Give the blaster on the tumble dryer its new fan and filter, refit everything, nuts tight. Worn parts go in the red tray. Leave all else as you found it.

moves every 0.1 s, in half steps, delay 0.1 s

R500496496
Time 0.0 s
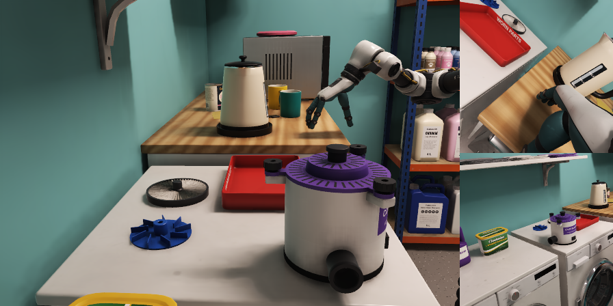C517 R572569543500600500400500492096t515488623i521606624m504606625r487607622l472604602e662550584

R500492496
R500484496e499502494
R500472498e493510485
R500460498500500502500e490514475
R502452496e487512469
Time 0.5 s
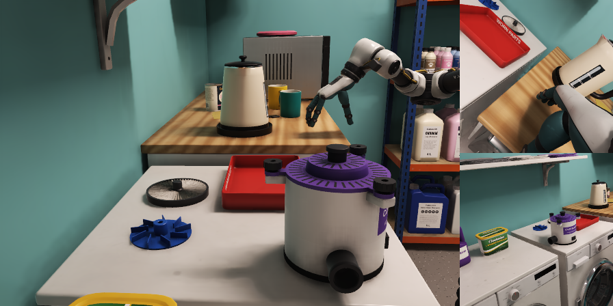C517 R572566543500600500400500492096t515488623i521606624m504606625r487607622l472604602e660551581

R502442496e485500466
R502436496e481492468
R500438498e483482472
R500446498e488478475
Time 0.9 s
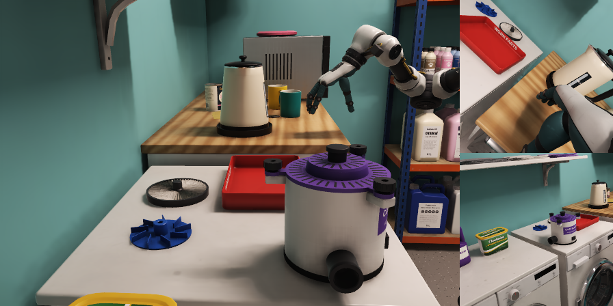C517 R572554543499600500400499492096t515488623i521606624m504606625r487607622l472604602e656550575

R500450498e494474477
R500446498e494468479
R500446496e494466481
R500450496e497466486
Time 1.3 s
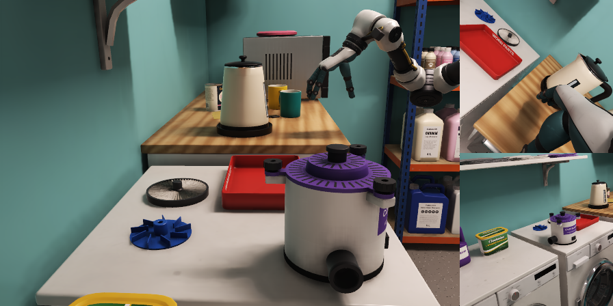C517 R572545543500600500400499492096t515488623i521606624m504606625r487607622l472604602e654545570

R500456496e499466488
R500456498e501464490
R500454498e501462490
R502454498e501460492
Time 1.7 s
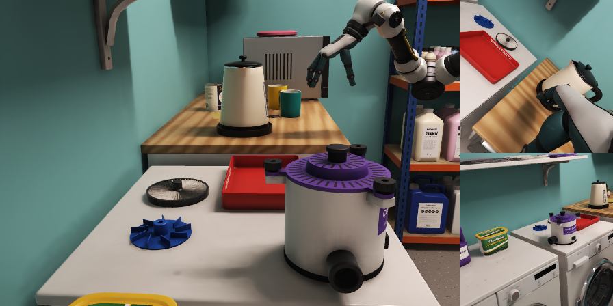C517 R572536543500600500400499492096t515488623i521606624m504606625r487607622l472604602e653539567

R502456496e503460494
R502456496e501460494
R500456498e503460494
R500456498e502458496
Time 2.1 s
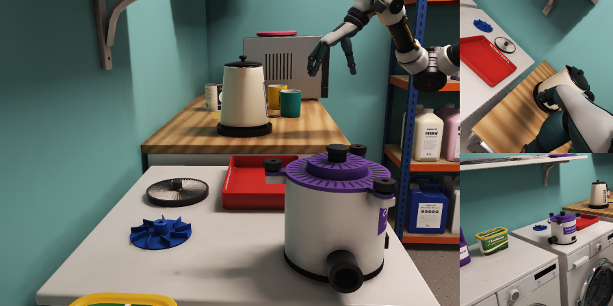C517 R572528543500600500400500492096t515488623i521606624m504606625r487607622l472604602e653532565

R500458496e502460496
R500460496e502460496
R500458498e504458498
R500456498e504456500
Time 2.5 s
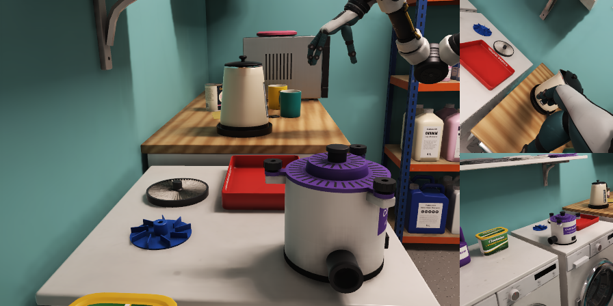C517 R572520543500600500400500492096t515488623i521606624m504606625r487607622l472604602e652525563

R500458498e504456500
R500462496e506458501
R502472496500500498500e510462501
R502482496e510474503
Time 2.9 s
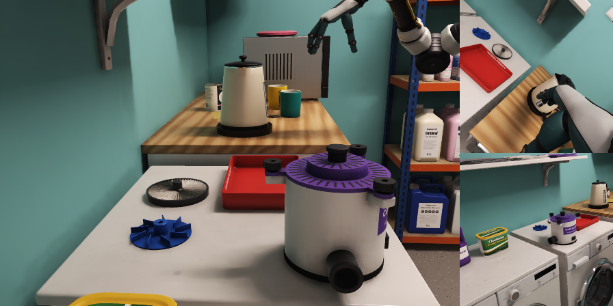C517 R572513543500600500400500492096t515488623i521606624m504606625r487607622l472604602e653518563

hold
R500496498
R500496498
hold
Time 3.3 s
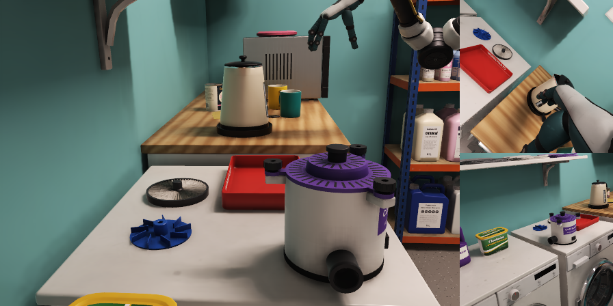C517 R572512543501600500400501492096t515488623i521606624m504606625r487607622l472604602e653517562

hold
hold
Rr500499500
Ri501500500m501500500r500482501l500495503
Ri502500500r501452490l503467506
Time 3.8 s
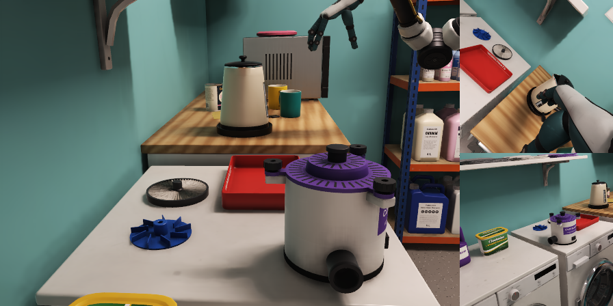C517 R572512543500600500400500492096t515488623i521606624m504606625r487601622l472603603e653517562

Ri502500500m502500500r502438461l507440489
Rr502458450l507444459
Rr501484463l502473455
Rr501498482l501496474
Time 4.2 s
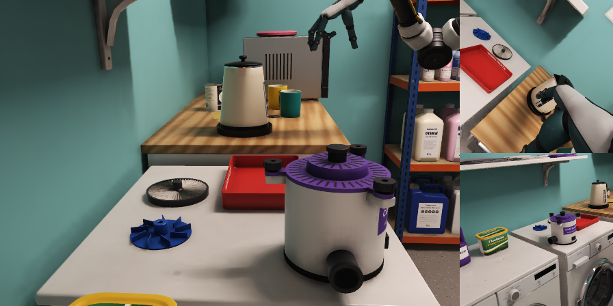C517 R572512543500600500400500492096t515488623i523606624m506606625r490540574l479537570e653517562

Rl500501493
R498496496t500504501i500494501m500495500r500500495l501500495
R489504489502500502500t500512501i500485501m500488500
R474516477t500512501i501486501m500488500
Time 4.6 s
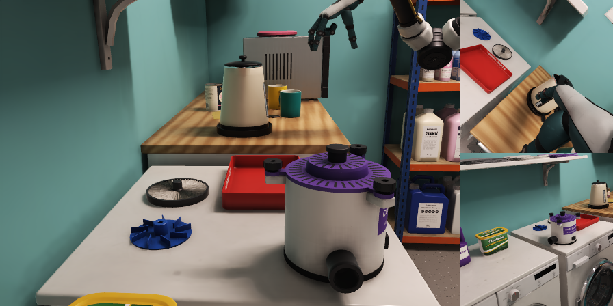C517 R571512543500600500400500492091t515493624i523598626m506601625r490540566l479539560e652518561

R452532461t500513500i501489500m500488500
R433546447t500512500i500489500m500488500
R420556436t500513500i500489500m500488500
R418558434t500513500i500489500m500488500
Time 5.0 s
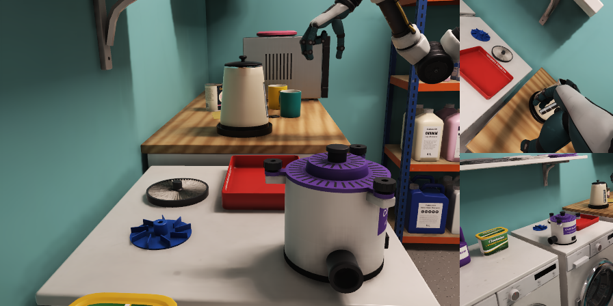C517 R560521534500600500400500492059t515509624i524582626m506584625r490540566l479539559e641527537

R422556438t500510500i500495500m500493500
R431550447t500503500i500496500m500495500
R448538461t500502500m500496500
R465526472t500508499i499493499m500495499r500501499
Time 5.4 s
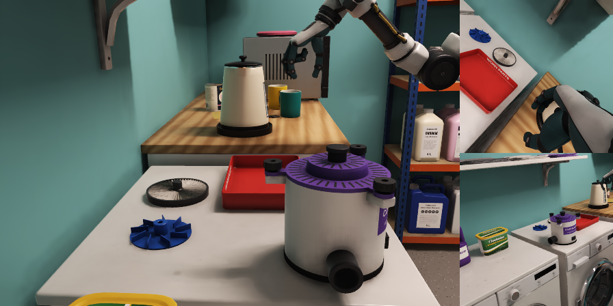C517 R546531524500600500400500492043t515518624i524575626m506576625r490540566l479539559e634528519

R479512484t500502500i500499500m500499500r500501500
Ri500501500
hold
Rt500498500
